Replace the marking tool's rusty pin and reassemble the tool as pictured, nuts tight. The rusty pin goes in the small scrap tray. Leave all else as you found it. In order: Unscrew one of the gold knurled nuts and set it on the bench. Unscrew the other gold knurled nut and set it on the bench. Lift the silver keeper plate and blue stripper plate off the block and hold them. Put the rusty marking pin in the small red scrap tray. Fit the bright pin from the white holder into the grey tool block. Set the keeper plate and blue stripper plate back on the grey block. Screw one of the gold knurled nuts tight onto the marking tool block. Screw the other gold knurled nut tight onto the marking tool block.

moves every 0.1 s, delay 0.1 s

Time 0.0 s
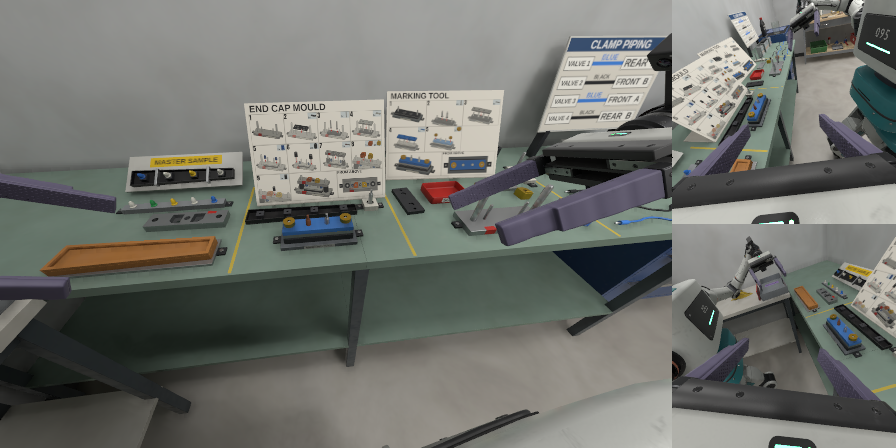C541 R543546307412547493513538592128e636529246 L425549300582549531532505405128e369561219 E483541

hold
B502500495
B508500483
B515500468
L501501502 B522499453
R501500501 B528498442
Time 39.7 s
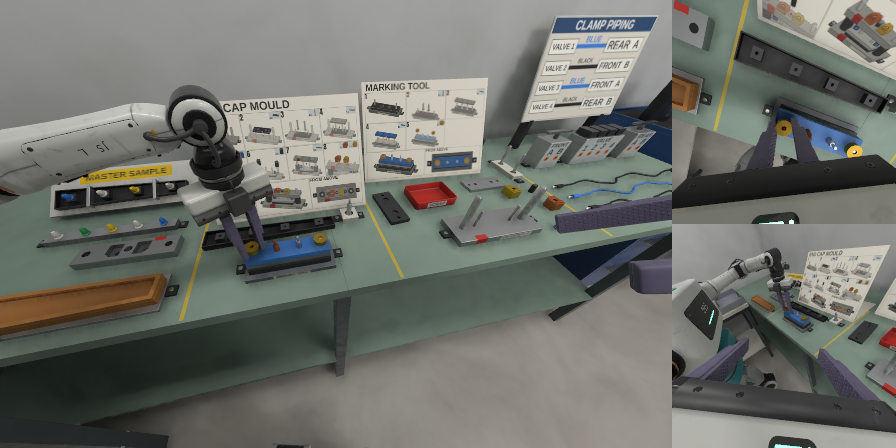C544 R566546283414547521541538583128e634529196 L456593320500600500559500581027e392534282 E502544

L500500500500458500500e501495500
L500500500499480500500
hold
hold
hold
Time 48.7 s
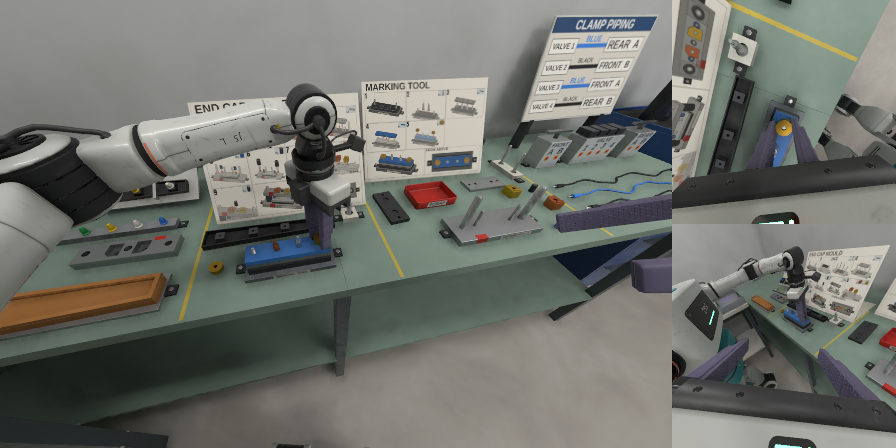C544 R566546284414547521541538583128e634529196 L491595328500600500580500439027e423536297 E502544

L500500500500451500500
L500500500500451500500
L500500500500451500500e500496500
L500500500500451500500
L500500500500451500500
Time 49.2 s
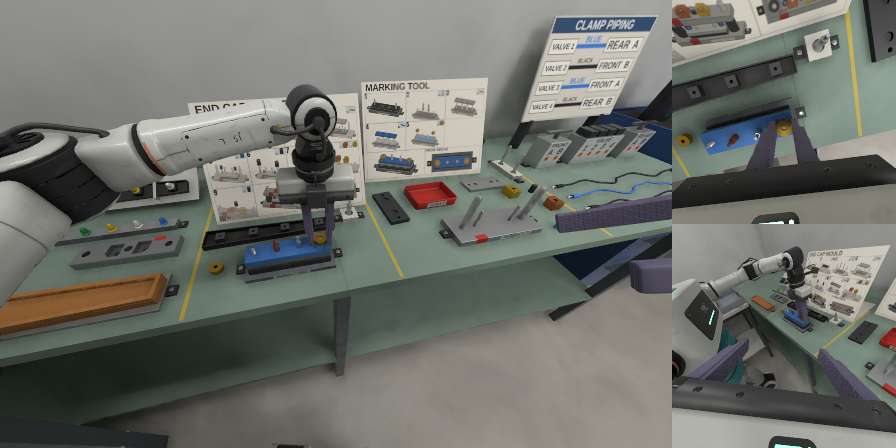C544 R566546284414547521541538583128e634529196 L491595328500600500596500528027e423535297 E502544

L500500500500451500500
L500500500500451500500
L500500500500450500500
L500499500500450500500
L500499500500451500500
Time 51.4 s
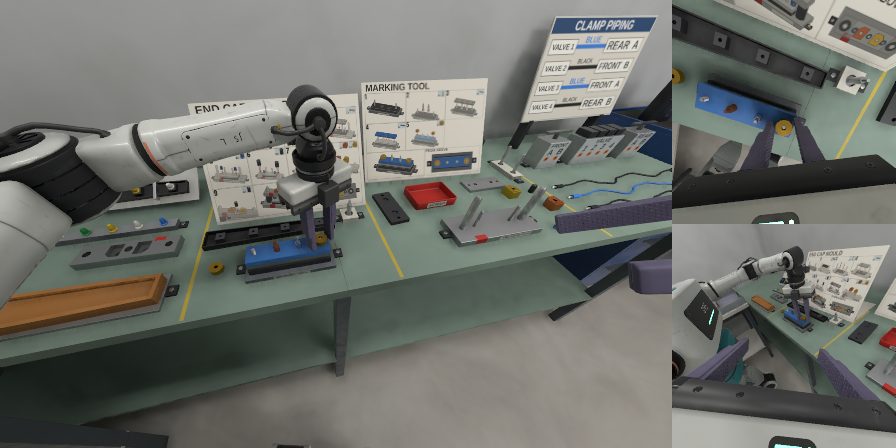C544 R566546284414547521541538583128e634529196 L491595328500600500588500548037e423535297 E502544

L500500500500554500500
L500500500500554500500
L500500500500554500500
L500500500500554500500
L500500500500554500500
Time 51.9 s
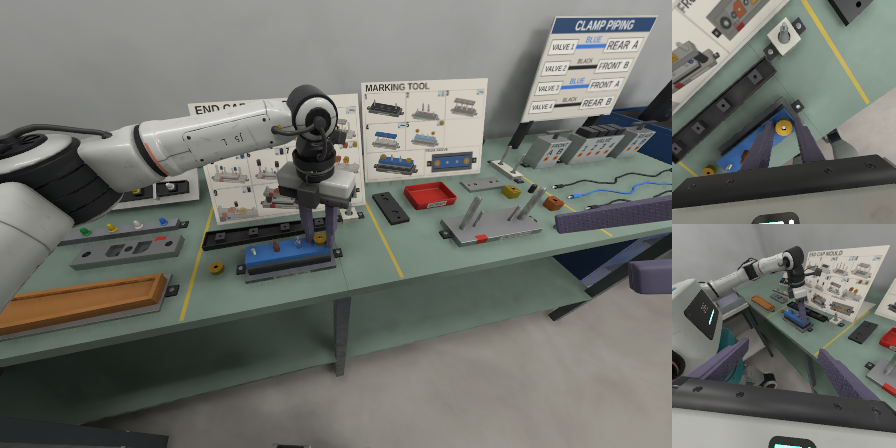C544 R566546284414547521541538583128e634529196 L491595328500600500581500441037e423536297 E502544

L500500500500554500500
L500500500500554500500
L500500500500554500500
L500500500500554500500
L500500500500554500500
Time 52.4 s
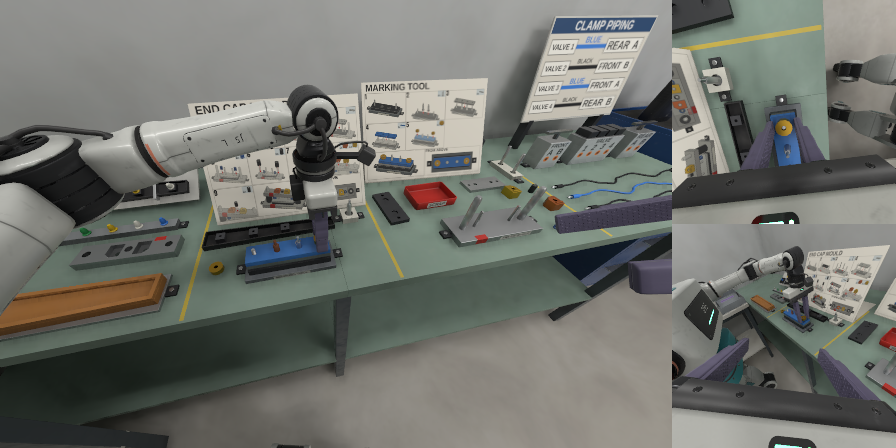C544 R566546284414547521541538583128e634529196 L491595328500600500491500400037e423536297 E502544

L500500500500554500500
L500500500500554500500
L500500500500554500500
L500500500499554500500
L500500500499553500500
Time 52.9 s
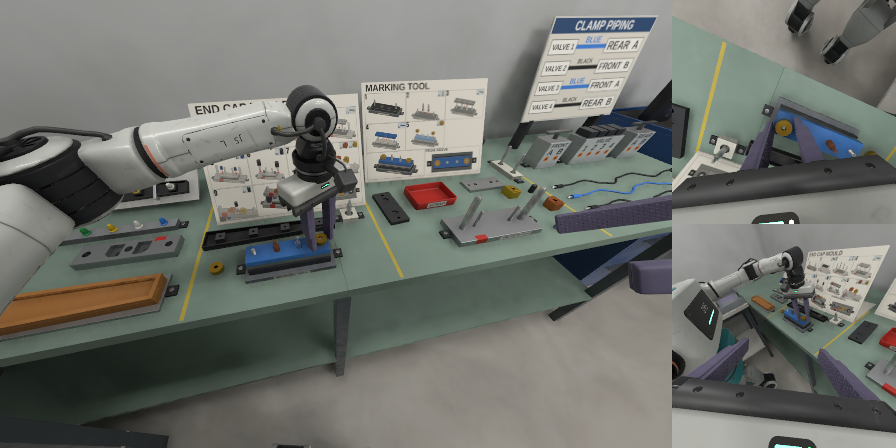C544 R566546284414547521541538583128e634529196 L491595328500600500415500447037e423536297 E502544

L500500500500554500500
L500500500500554500500
L500500500500554500500
L500500500500554500500
L500500500500554500500
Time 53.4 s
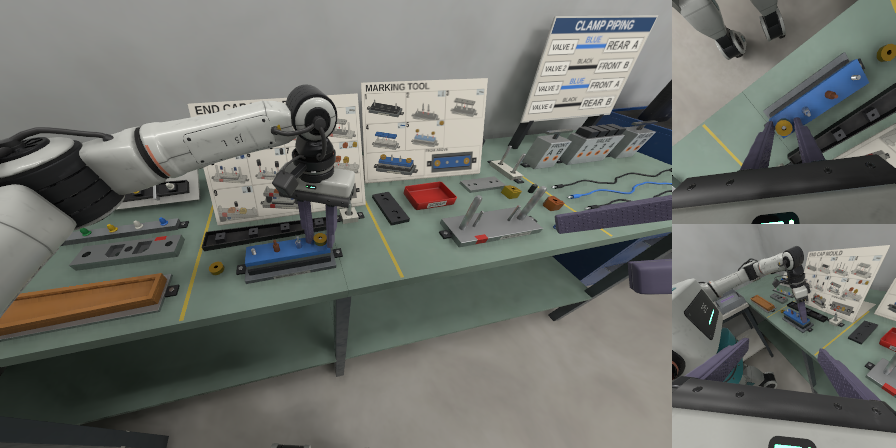C544 R566546284414547521541538583128e634529196 L491595328500600500411500545037e423537297 E502544

L500500500500550500500
L500500500500531500500
L500500500500511500500
hold
L500500500501500500480
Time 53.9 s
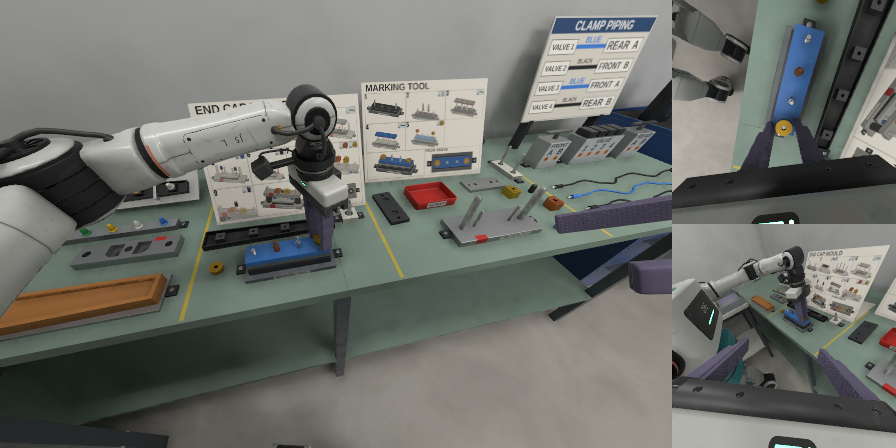C544 R566546284414547521541538583128e634529196 L491595328500600500442500582037e423537297 E502544

hold
hold
hold
L500500500500496500500
L500500500499477500500
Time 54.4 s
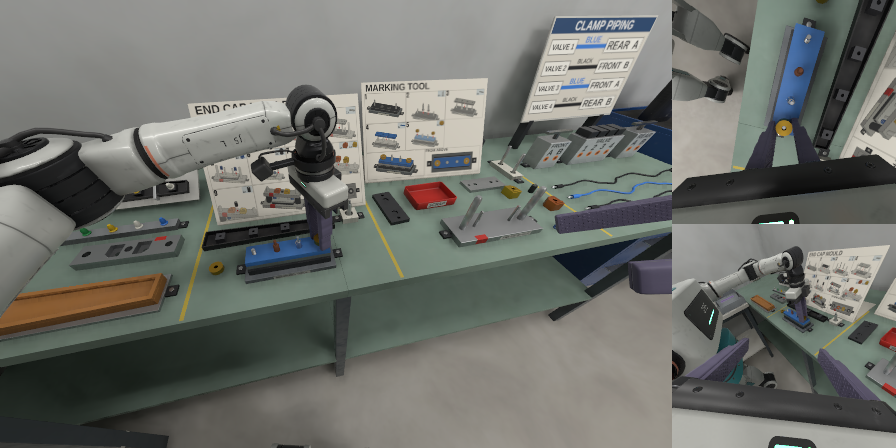C544 R566546284414547521541538583128e634529196 L491595328500600501441500580028e423537297 E502544

L500500500499456500500
L500500500500447500500
L500500500500446500500
L500500500500446500500
L500500500500446500500
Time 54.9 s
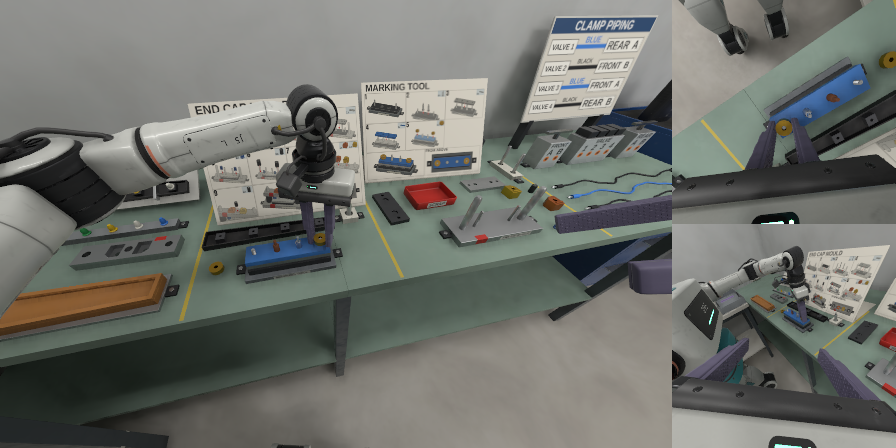C544 R566546284414547521541538583128e634529196 L491595328500600500400500500028e423537297 E502544

L500500500500446500500
L500500500500446500500
L500500500500446500500e498496499
L500500500500446500500
L500500500500446500500
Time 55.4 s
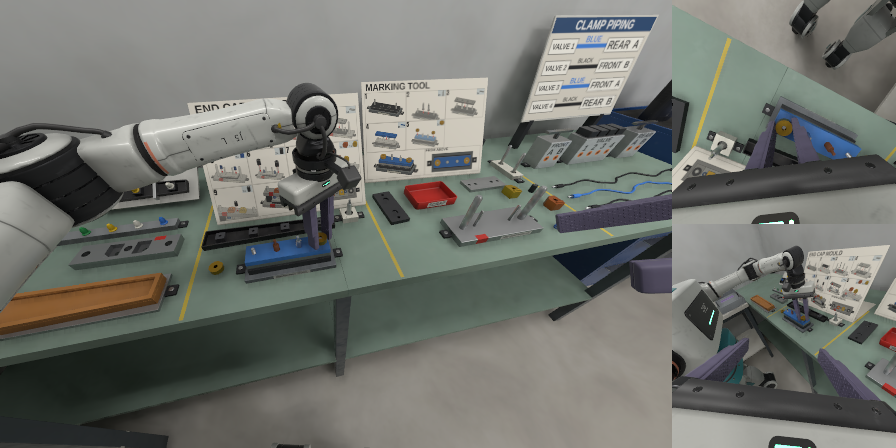C544 R566546284414547521541538583128e634530196 L491595328500600500449500414028e423535297 E502544

L500500500500446500500
L500500500500446500500
L500500500500446500500
L500500500500446500500
L500500500500446500500
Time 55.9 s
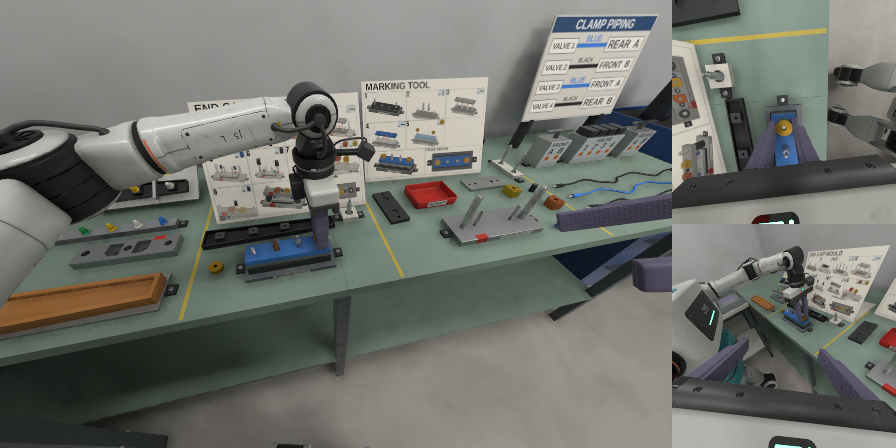C544 R566545284414547521541538583128e634529196 L491594328500600500547500412028e423535297 E502544

L500500500500446500500
L500500500500446500500
L500500500500446500500
L500500500500446500500
L500500500500446500500
